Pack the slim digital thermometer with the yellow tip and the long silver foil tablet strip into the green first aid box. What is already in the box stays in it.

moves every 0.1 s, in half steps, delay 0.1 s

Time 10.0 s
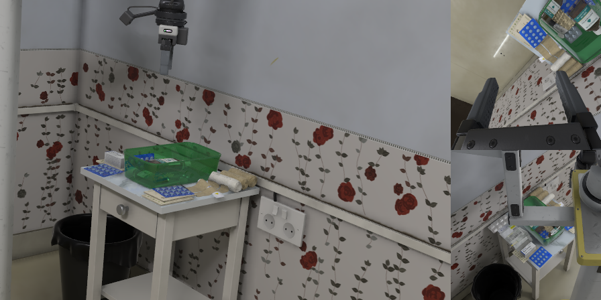C516 R476578659500600500503500600068

hold
R497504505499502502500
R494512513500502504496
R490526529498504508500
R482540545495508511491
R475552560494512513500
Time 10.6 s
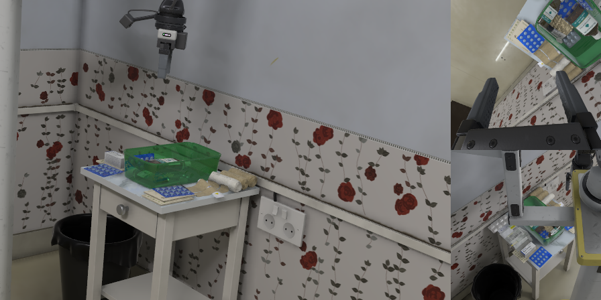C516 R474582664496600499505502600068

R474560571492512514487
R473564575490514513500
R472564574489514510484
R473564572490516505500
R474564573491516504496
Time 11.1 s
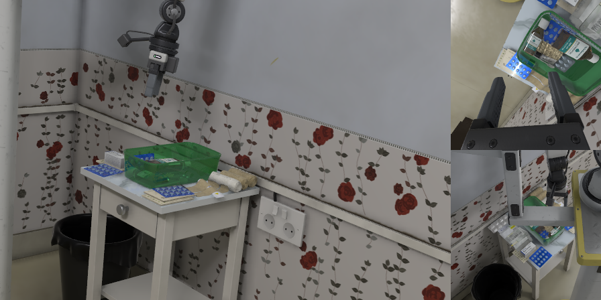C516 R467598682484598491517511598051

R477562573492518502500
R481558570493518500500
R481558570494520499496
R479562574496524500500
R478564575497526498496
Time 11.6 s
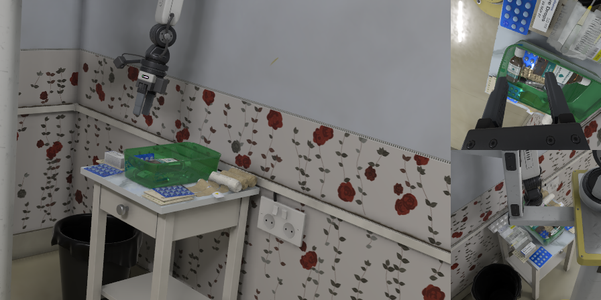C516 R460615701482597487533519592043

R477564577499528497500
R477564577499530497496
R476564579501532498500
R478562575503532499496
R479558569504532500500
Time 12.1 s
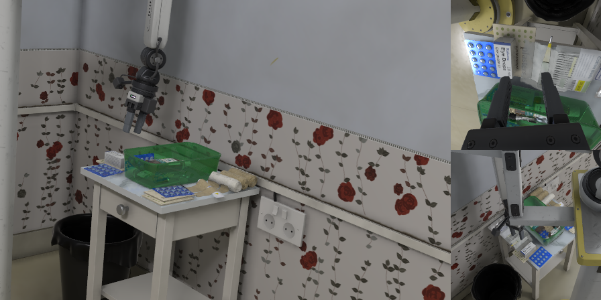C516 R453632722481598491557519580031

R484546558504528500500
R488530539504518500500
R494518522503510499500
R497508510
hold
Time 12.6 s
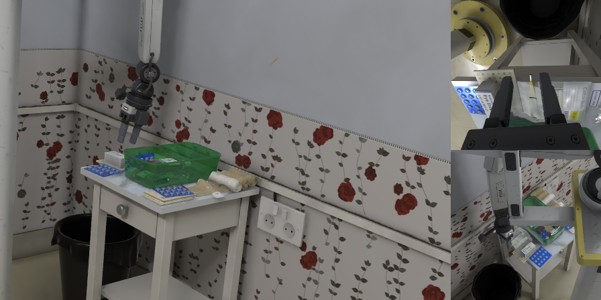C516 R450641733479598497571517568031

hold
hold
R505510496500500500494
R508520491500500500486
R509532485
R512540484
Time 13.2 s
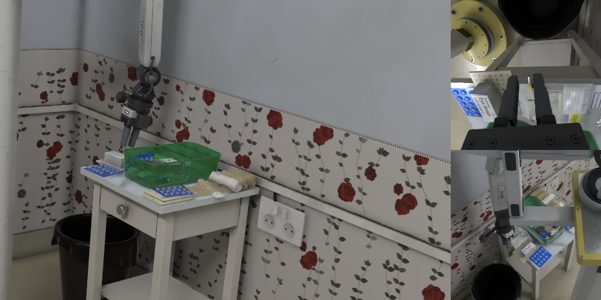C516 R451644732479598497571517569017

R511536486
R508526491
hold
R501504498
hold
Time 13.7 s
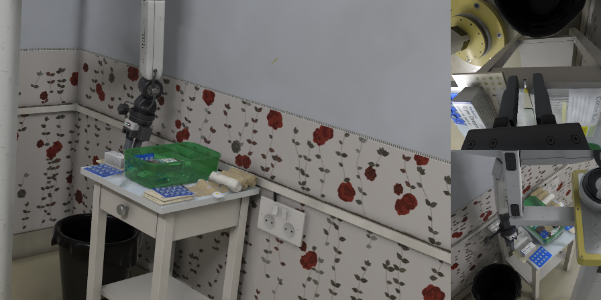C516 R453651729479598497571517569017

R500500500500500500483
hold
hold
hold
hold
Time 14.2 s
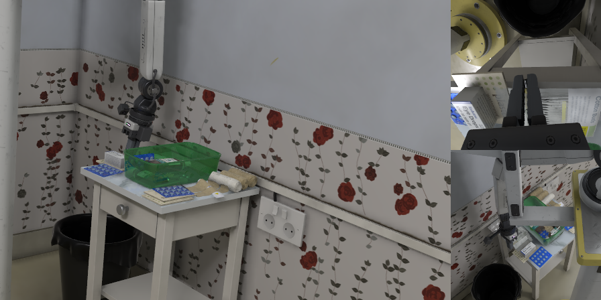C516 R453651729479598497571517569003

hold
R493496508502500504500
R485492517506500506500
R473486528512500512500
R465480535515500514500
R463476538517500518500
R466474538521500520500
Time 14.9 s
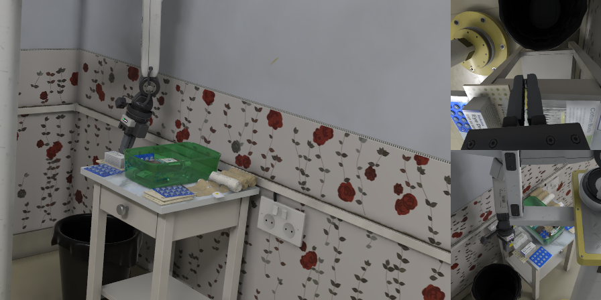C516 R448648734472596504569517570003

R468472534523500521500
R470470533523500521500
R477468530519500519500
R484462523515500514500
R498448515509500508500
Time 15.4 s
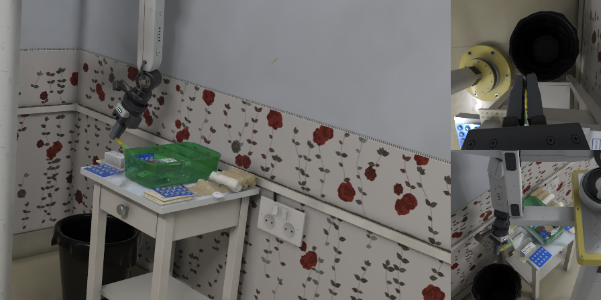C516 R440640743456587521567516573003

R515438507502502501500
R540444492497504493500
R563460477494506487500
R577472469494508482500
R578478468493508481500
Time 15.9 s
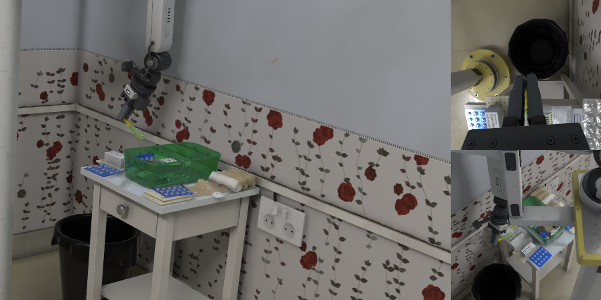C516 R447627743458587524569513571003

R560484473494506487500
R538490483496504491500
R517496491
hold
hold
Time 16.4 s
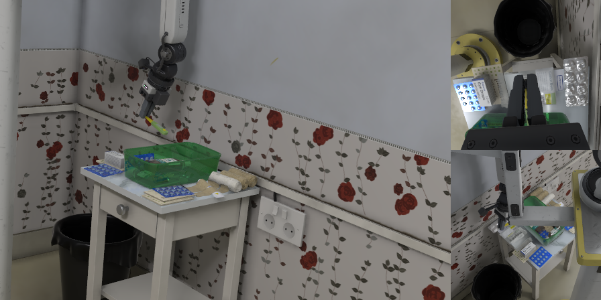C516 R460623737469592523573508568003

hold
R500500500
R503502499
R511502493
R523502486501500498500
R543504472504500498500
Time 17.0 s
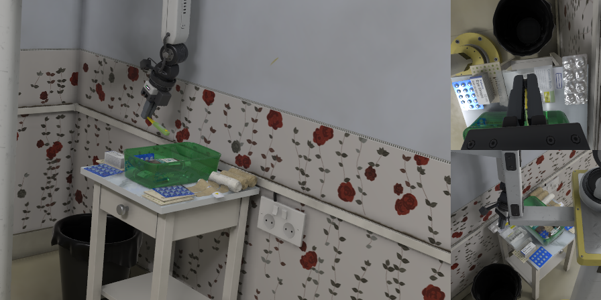C516 R462623737469592523573508568003

R563508458504502498500
R579510447505502496500
R585512444506502494500
R580514445505502496500
R570518454505500496500
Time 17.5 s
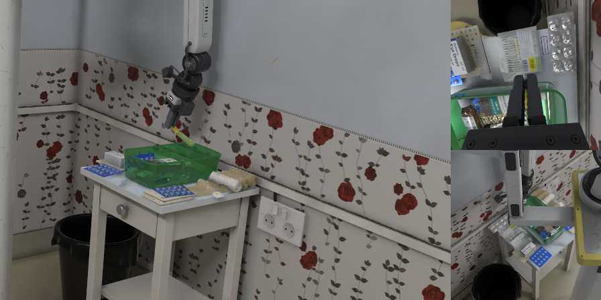C516 R480626725472592528574502567003

R547534468504500498500
R526552483
R510560495
R503558499
R500546500
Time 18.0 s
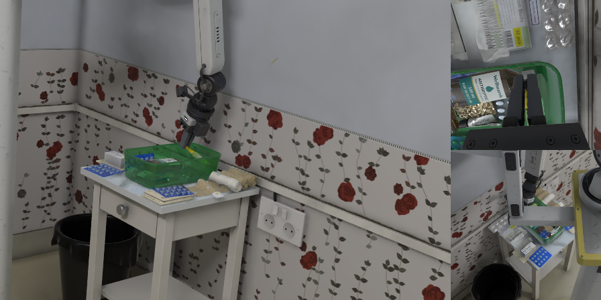C516 R489637719473592529574500567003

R500530500
R502514501
R500504500500500500510
hold
hold
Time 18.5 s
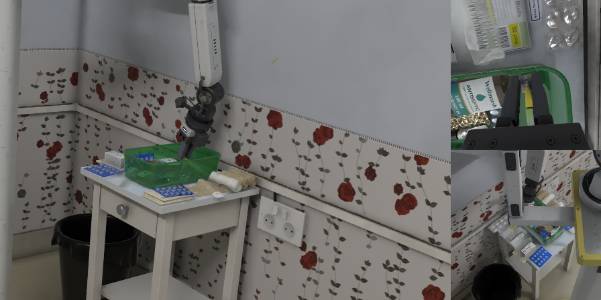C516 R489643719473592529574500567013

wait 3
R500488500
R499472502
R501448503
R497430505
R492434514498500496500
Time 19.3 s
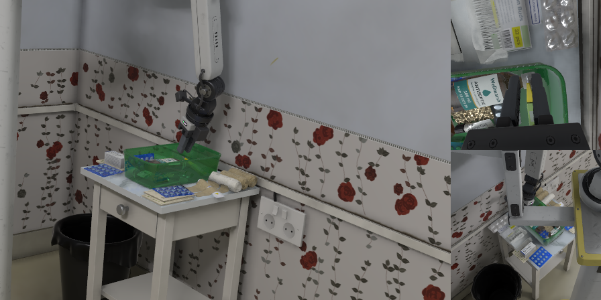C516 R489637719473592529574500567013

R488450523492500493496
R483476539485498486500
R481496551481498481500
R479506550482498484500
R486506543485498486500
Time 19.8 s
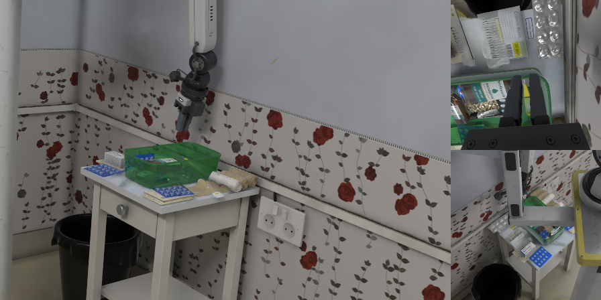C516 R485627727482596520574500567008

R487506537487500487500
R485508536487500487492
R487512537488500488500
R485514536487500490500
R486516534489500491500
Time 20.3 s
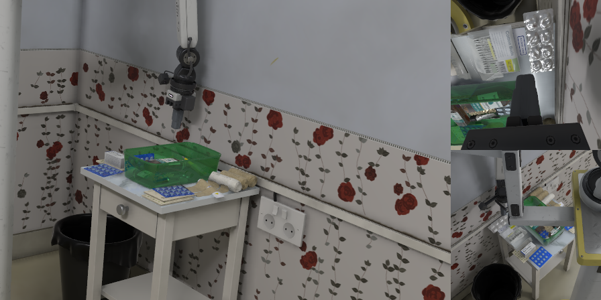C516 R481629737493599508573500568000

R486532534492500490500
R482554534494500494500
R483558527496500495500
R490544517498500499500
R495524509
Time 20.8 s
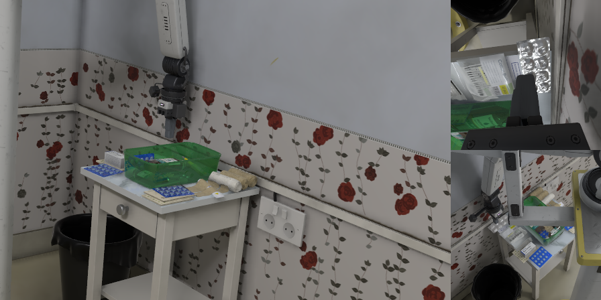C516 R477639746500600500573500569000

hold
hold
R501500498
R505508496
R512516491500498500500
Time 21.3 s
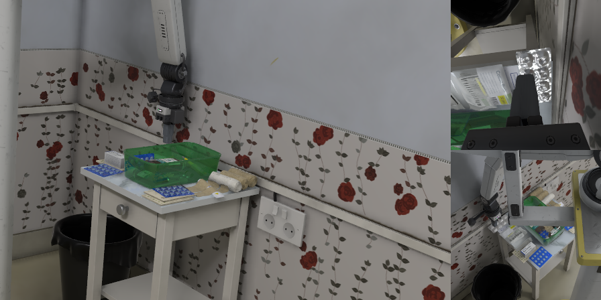C516 R477642747500600500573500569000

R518526485
R519532484500498500500
R512530488
R505522496
R498512499
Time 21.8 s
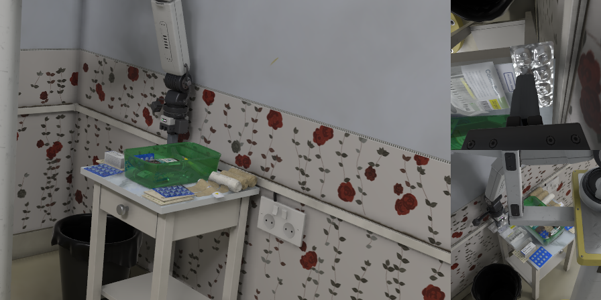C516 R480648744500600500572500570000

R490504497
R483502497
R480502495
R481502496
R484502495
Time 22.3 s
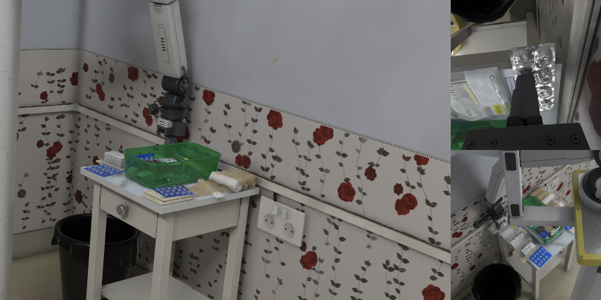C516 R478650743500600500572500570000

R488490497
R491480504
R490476520
R487482529500500500540
R488492532500500500540
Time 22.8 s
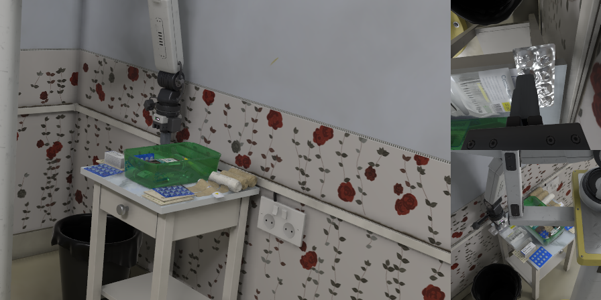C516 R475647744500600500572500570000

R490500529500500500540
R494504517500500500525
hold
hold
hold
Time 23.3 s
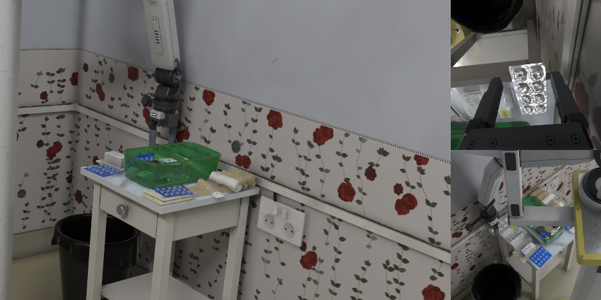C516 R473646750500600500572500570057

hold
R503510502
R505522503
R504526500500498500500
R503524499
R500514500
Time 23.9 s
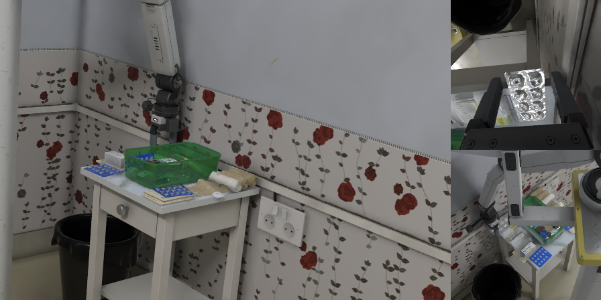C516 R474650750500600500571500570057

hold
R498504499500500500497
hold
R498504499
R500502500499500502497
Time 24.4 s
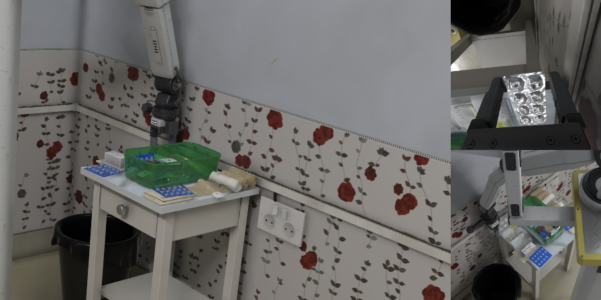C516 R474651750501600500571499570053

hold
R500500500500500500497
hold
R499498502500500500497
hold
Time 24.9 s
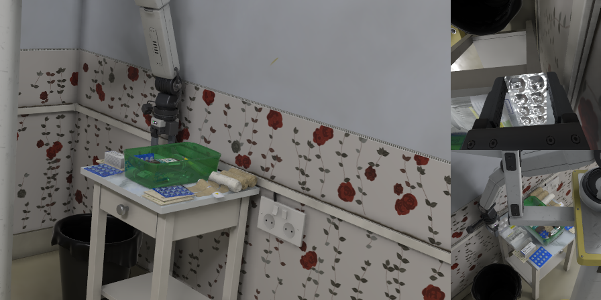C516 R474651750500600500571500570047

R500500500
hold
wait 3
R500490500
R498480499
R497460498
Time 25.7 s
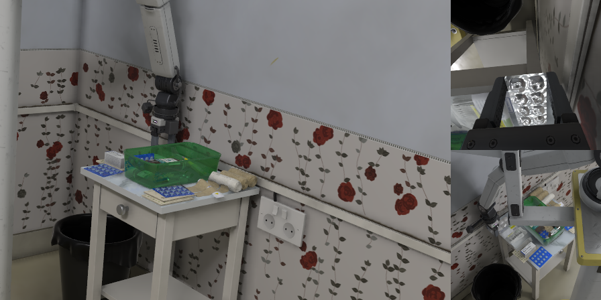C516 R474650750500600500571500570047

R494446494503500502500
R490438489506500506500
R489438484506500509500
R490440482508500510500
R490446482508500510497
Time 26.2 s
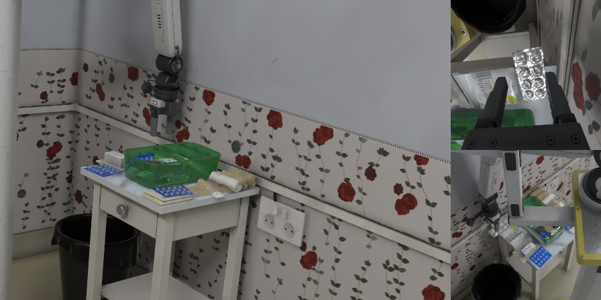C516 R471635748496600505571500570044

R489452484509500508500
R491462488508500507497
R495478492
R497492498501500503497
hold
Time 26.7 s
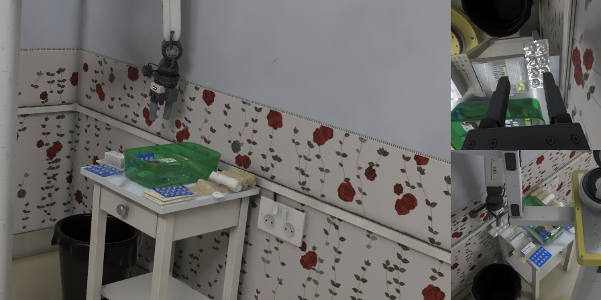C516 R469626744490599511572500570035

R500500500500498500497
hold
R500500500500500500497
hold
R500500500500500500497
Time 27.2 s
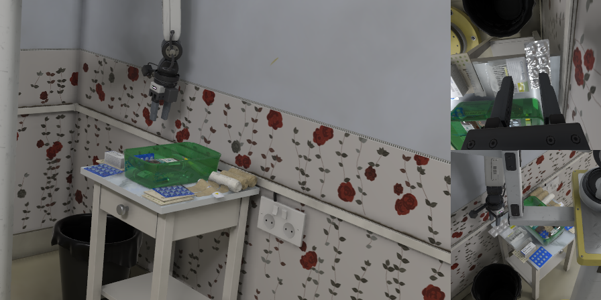C516 R469626744490599510571500570029

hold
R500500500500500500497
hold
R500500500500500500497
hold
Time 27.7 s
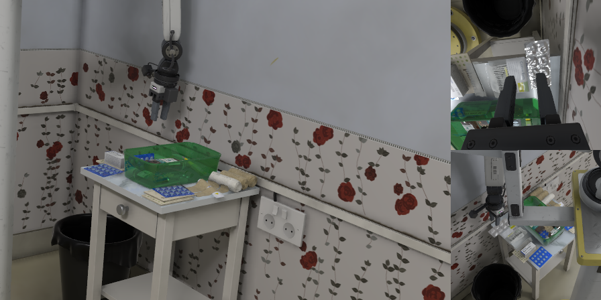C516 R469626744490599510571500570020

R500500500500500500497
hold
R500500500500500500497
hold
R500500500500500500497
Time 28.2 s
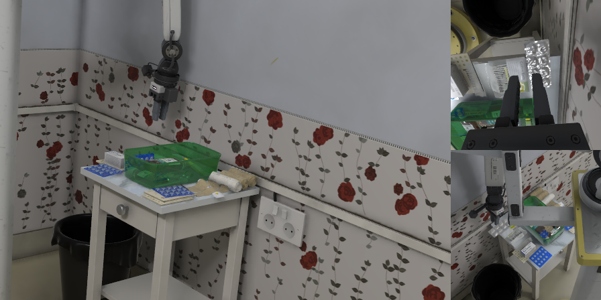C516 R469626744490599510571500570014

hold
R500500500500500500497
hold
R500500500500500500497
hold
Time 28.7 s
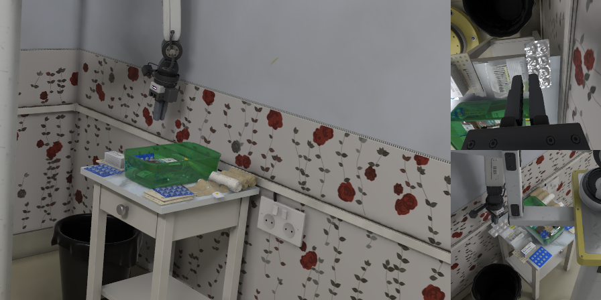C516 R469626744490599510571500570000

R500500500500500500540
R501508503498500499540
R501518505498500496540
R502532508496498495523
R505542510494498494500
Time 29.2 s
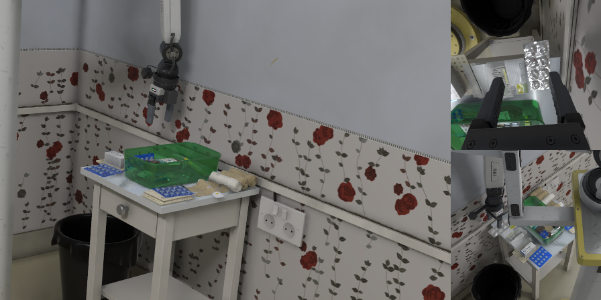C516 R469628745491599509571500570057

R506552513492498493500
R506562518491498492500
R506564518492498490500
R506550513494498491500
R504532509494498494500
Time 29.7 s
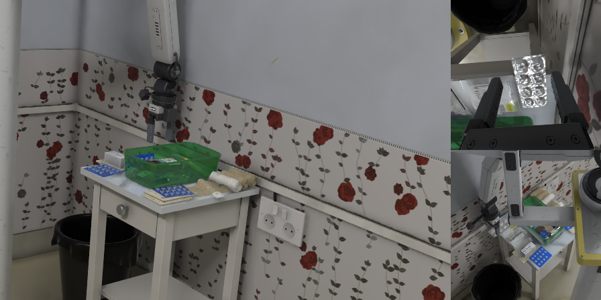C516 R471643749498600502569500572057

R501514505
hold
R500500500
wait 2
R500512500
R500522500
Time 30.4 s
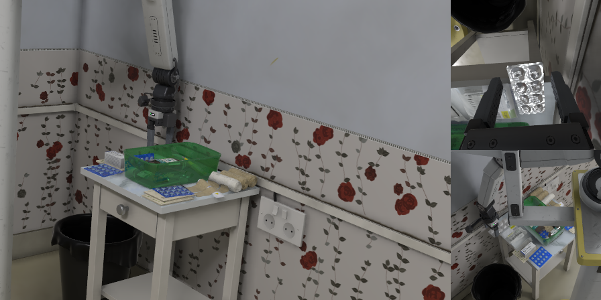C516 R471646750500600500569500572057

R500526500
R500522500
R500514500
hold
hold
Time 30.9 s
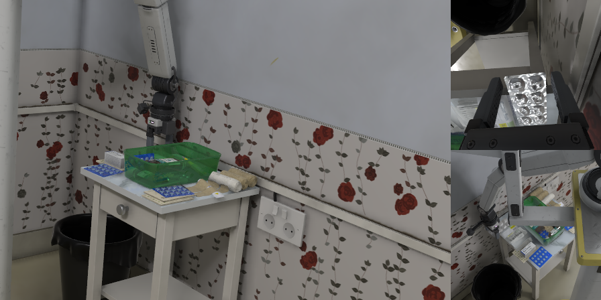C516 R471651750500600500569500572057

hold
R500500500500500500497
hold
R500500500500500500497
hold
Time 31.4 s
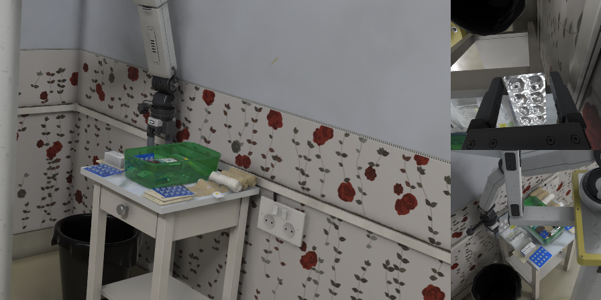C516 R471651750500600500569500572051

R500500500500500500497
hold
R500500500500500500497
hold
hold
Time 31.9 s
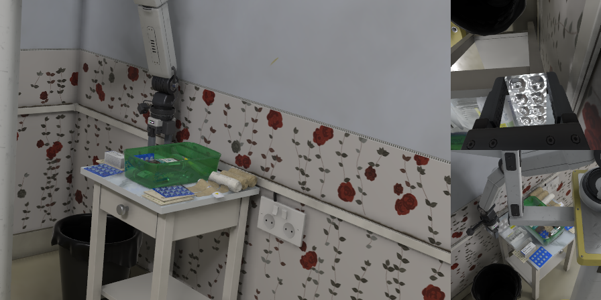C516 R471651750500600500569500572047

R500500500500500500497
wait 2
R498492499
R498480499
R497460498502500501500
R494446494
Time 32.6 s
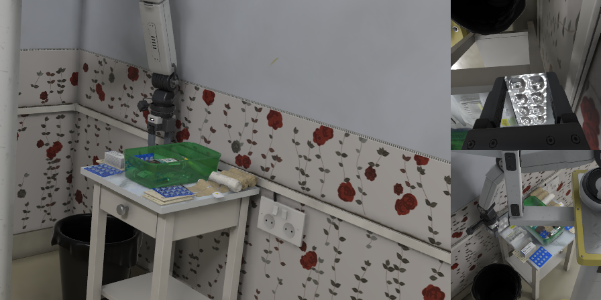C516 R471648750500600500569500572046

R493440489504500505500
R490440485506500509500
R490442482508500510500
R489448484509500508500
R490454485509500508500
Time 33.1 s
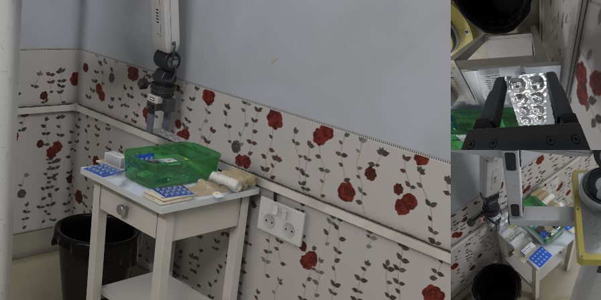C516 R469633746494600506569500572046

R492460486506500509500
R492470490505500508500
R494482494
hold
R500498500
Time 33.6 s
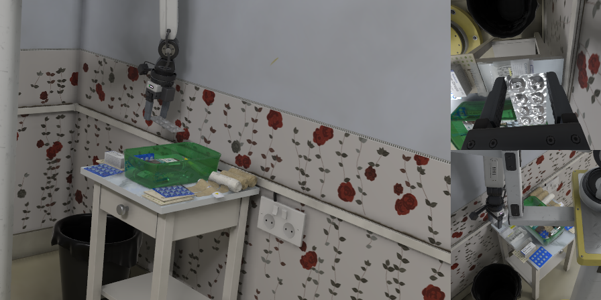C516 R467625744489599510569500572046

hold
hold
R505500489502500501500
R511500474504502505500
R517502457506502506500
R523502443508502507500
